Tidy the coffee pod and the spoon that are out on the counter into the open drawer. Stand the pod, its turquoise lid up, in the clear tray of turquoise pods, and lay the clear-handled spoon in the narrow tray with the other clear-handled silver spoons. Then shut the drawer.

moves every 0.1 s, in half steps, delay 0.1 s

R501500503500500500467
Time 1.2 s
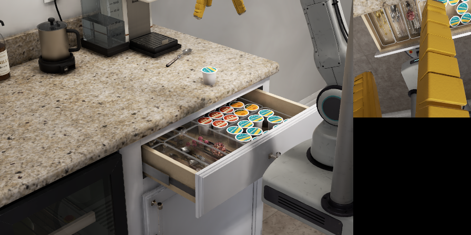C528 R519622626500600500571500570101e570583590

R500518517
R500546542
R502570562
R501580570
R502582573
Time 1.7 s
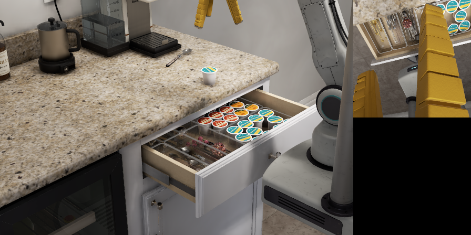C528 R519634635501600500571500570092e569584593

R502582573
R502584575
R500584574
R500576568
R502564556
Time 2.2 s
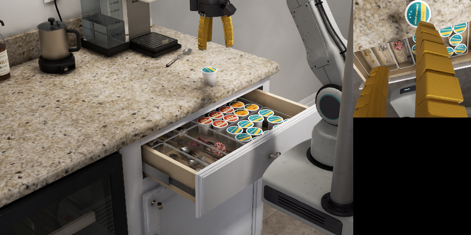C528 R519659657501600499571500570069e563592608

R502542537
R501516515
hold
R500498500
hold
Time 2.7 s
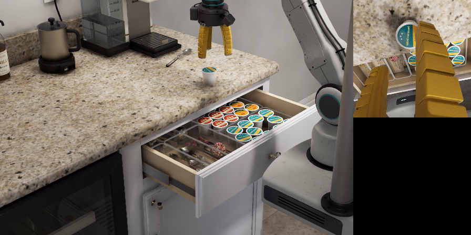C528 R519664662500600500571500570069e561594612

R496514505
R492538512500500500492
R489550513
R493546508
R497540503
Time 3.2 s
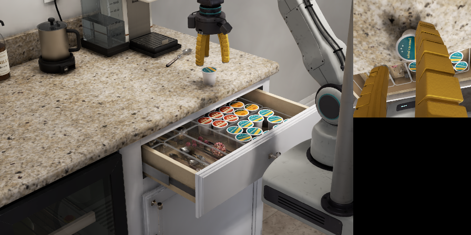C528 R517673664500600500571500570065e559598615

R499538502
R499526502
R501512503
R502502501
R502500501500500500483
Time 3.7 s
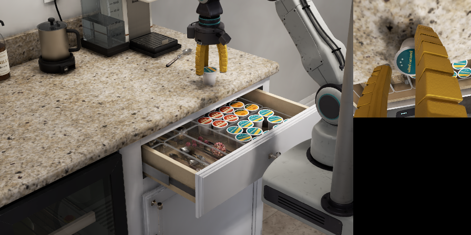C528 R516679664500600500571500570062e558599616

hold
hold
hold
hold
hold
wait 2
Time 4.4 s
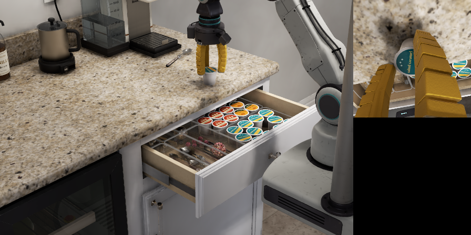C528 R516679664500600500571500570049e558599616

hold
R500500500500500500495
hold
hold
R502500501
hold
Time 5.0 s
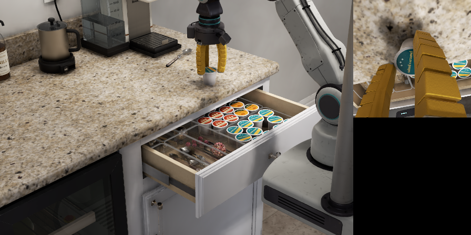C528 R516679664500600500571500570048e558599616

hold
hold
R504496499
R522476493
R543456485
R571462474
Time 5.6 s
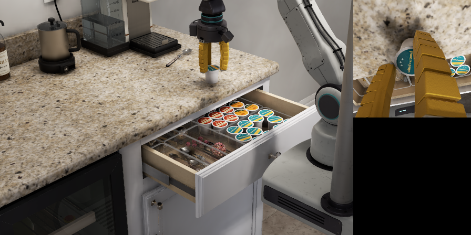C528 R521674663500600500571500570048e562595613

R590484466
R598496462
R600500463
R597508464
R592520466
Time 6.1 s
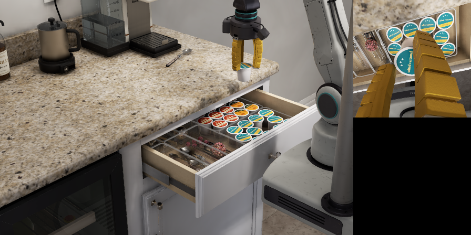C528 R547673652500600500571500570048e578584600

R573548473
R549578481
R524598491
R507602498
R499590502
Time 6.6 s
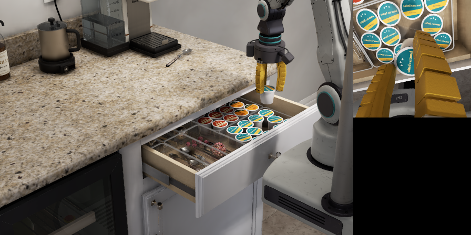C528 R559694648500600500571500570048e579586606

R499570502
R500540500
hold
hold
hold
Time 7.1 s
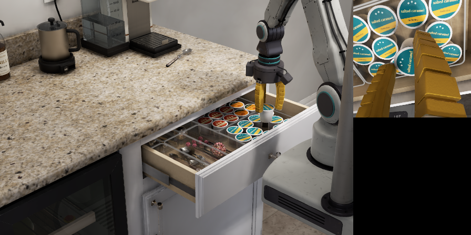C528 R559704648500600500571500570048e576590612

R497520501
R497542501
R497546501
R499540502
R500536500
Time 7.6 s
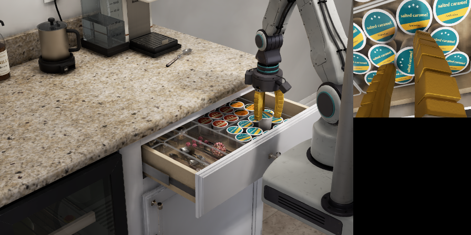C528 R558713648500600500571500570048e572594618

R500534500500500500510
R500520500500500500508
hold
hold
hold
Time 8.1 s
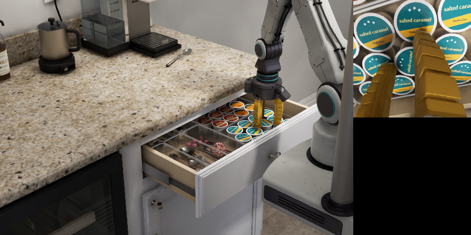C528 R558717648500600500571500570053e571597622

hold
hold
hold
R500464500502502501460
R500424500504504501460
R500402500507510505460
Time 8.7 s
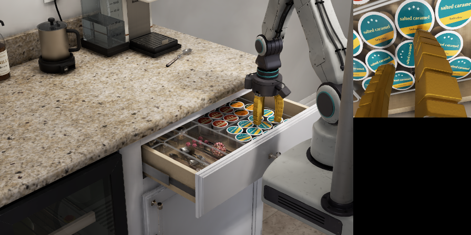C528 R558709648499600501572500569044e574592615

R499398502511514506460
R499394502513516506464
R497394508514518509500
R486402523516520510500
R472416543515522512500
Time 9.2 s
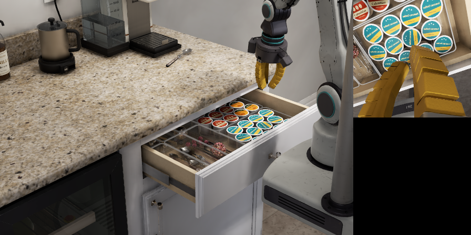C528 R557681650493599515583497556002e584581593

R455446567514522513500
R441476583514520513500
R437494590512518513500
R437502590512518515500
R437504590512516515500
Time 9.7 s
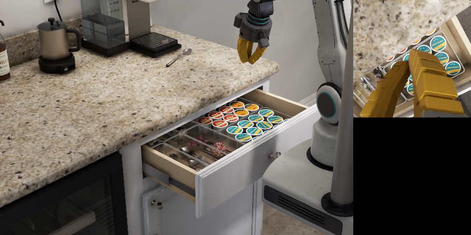C528 R542673671485595529592503540001e579584602

R437504590512516515500
R436504592512516515500
R437504590511516517500
R437504590511516517500
R437504590511514517500
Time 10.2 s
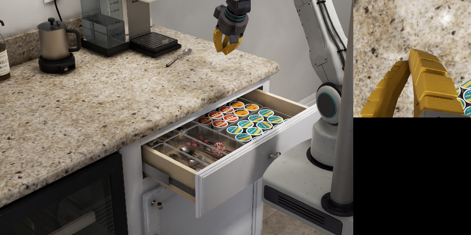C528 R527674693478589539596512527001e571592615

R437506590511514517500
R437504590511514518500
R437504590511514518500
R439504589511514518500
R445504578509512516500
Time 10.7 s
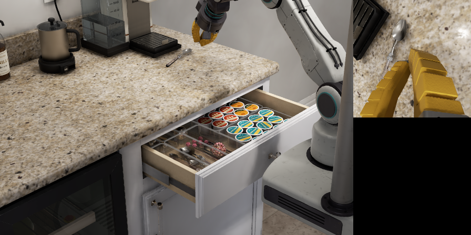C528 R508675720470581551595526514001e559613633

R457504563508508513500
R475502536506504508500
hold
hold
hold
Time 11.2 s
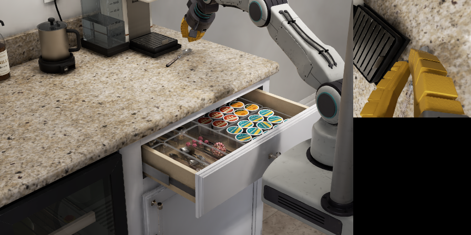C528 R502675729468577555594532511001e555624638

hold
hold
R495518509
R490536518498500499500
R488540517
R491530514
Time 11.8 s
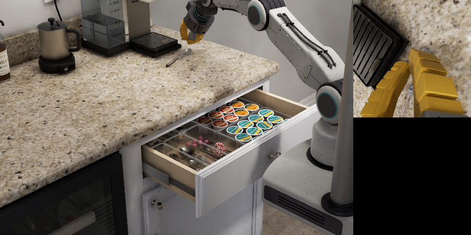C528 R500679731468578554594531511001e554629640

R495526509
R499524502498500499500
R509514480489500494500
R520506456479500488500
R524504443474498484500
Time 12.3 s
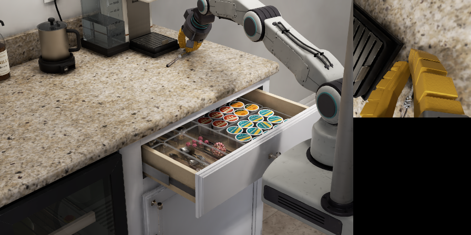C528 R500686730470582550595529509001e552634642

R527504442474498484500
R527504442474498484500
R525504439474498484500
R524504443474498484500
R523504447476500485530
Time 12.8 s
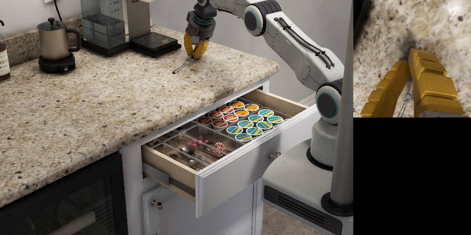C528 R507687714483595528599516505001e552631640

R510490459484506492500
R497476467488512498500
R489478460488520498500
R483490452485528499500
R480494447486532497500
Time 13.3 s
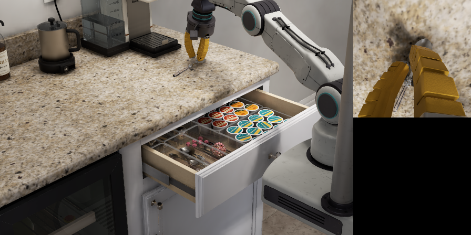C528 R507684702490598515599511492019e550629638

R483494445484532497500
R483494445485532495500
R482494447487532495500
R482496447487530494500
R485496450490528492500
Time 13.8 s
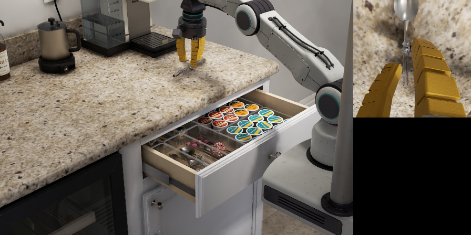C528 R502682687497600504592504461031e545628633

R491498471493516495500
R499498491
R500500500500500500500
hold
R500502500500502500500
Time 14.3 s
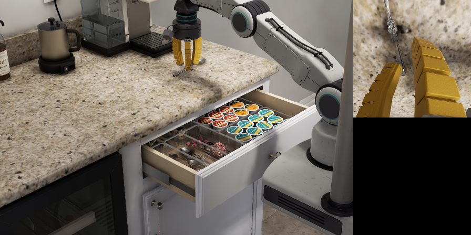C528 R500682682500600500588500452031e543629632

R487510500501512503500
R472518501503522503500
R474520502503520503500
R485522501501512503500
R495520502500506500500
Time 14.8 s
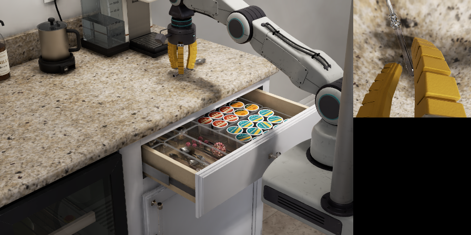C528 R495686682498600502580502440031e540633632

R500520500
R502512501
hold
hold
R502504501498498499478
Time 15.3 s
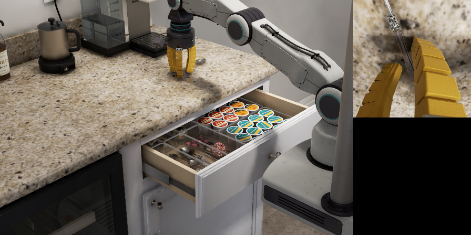C528 R494689682499600502579502439031e540634633

hold
hold
R502504501500500500500
hold
hold
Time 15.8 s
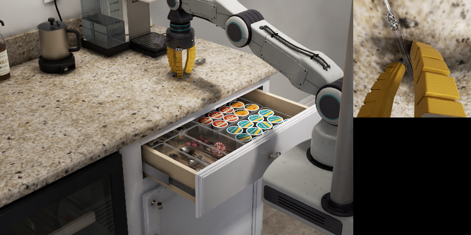C528 R494689682499600501580501440017e540636633

hold
hold
hold
R502504501500500500495
hold
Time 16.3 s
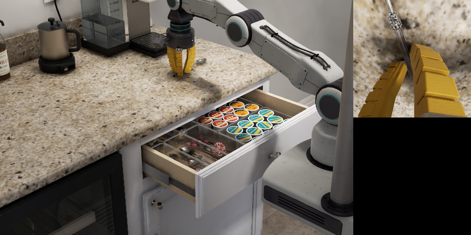C528 R494689682499600501580502440015e540635633

hold
hold
hold
hold
R508474488499490497500
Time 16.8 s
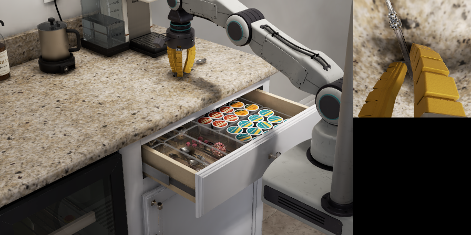C528 R494689682499600502580502440015e540635633

R515450476497482497500
R516456465498480499500
R516484461498480499500
R514494458500480500500
R514496458500480500500
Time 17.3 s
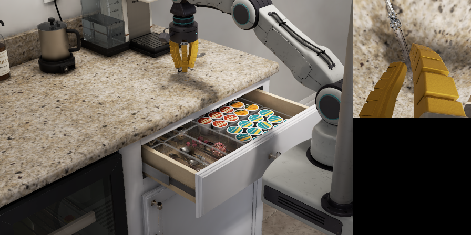C528 R498682673500600500589500455015e544618625

R519496452500478500500
R524498432500470500500
R530498413500462500500
R534498404498458499500
R534500402499456497500
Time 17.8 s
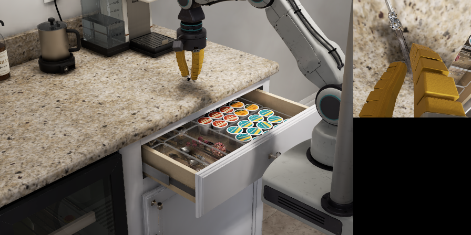C528 R504681653499600501599501484015e552599611

R535500400499456497500
R535500400498456499500
R534500402498456499500
R534500402498456499500
R534500402498456499500
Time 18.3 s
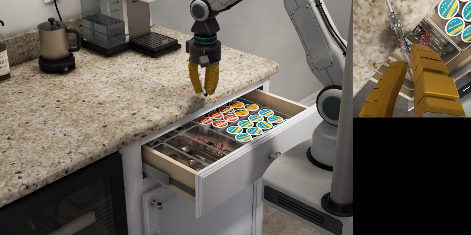C528 R513681626500600500596500527015e562587594

R534500404498456499500
R532500403498456499500
R530506407498456499500
R527534423498462499500
R520560443498470499500
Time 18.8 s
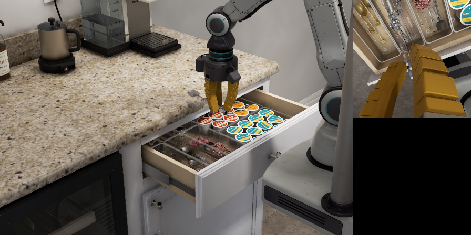C528 R521683602500600500580500561015e570582583

R510570472498480499500
R503562492500490500500
R501536503
R501510503
hold
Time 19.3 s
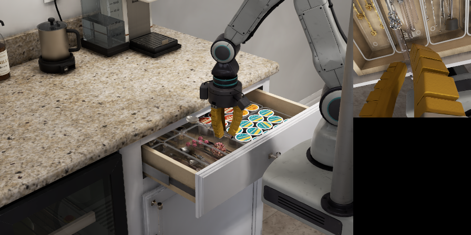C528 R523697596500600500571500570015e563584583

hold
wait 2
R501500504
hold
hold
R501504503
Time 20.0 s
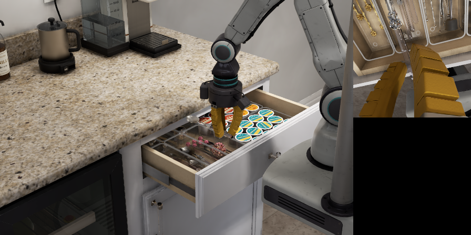C528 R523697596500600500571500570015e563584583

R499528502
R499556504
R490568511
R483568519
R482560521
